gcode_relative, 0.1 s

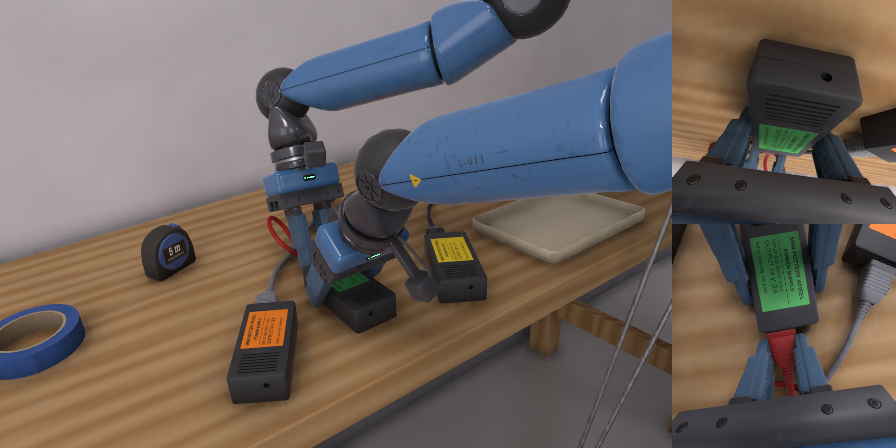R 442 -265 24, -13 36 -92, 85 52 9, 26. L 411 -198 19, 30 -49 -82, 85 53 0, 62. Base. Camera 379 373 363, 5 -91 -42, -100 -1 -9

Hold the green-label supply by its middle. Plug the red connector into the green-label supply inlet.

T1 G91 G1 X1.8 Y-3.0 Z0.0 A-0.6 B-0.2 C-0.2 S0.0
T2 G91 G1 X-0.9 Y2.0 Z0.0 A0.0 B0.0 C0.0 S52.0
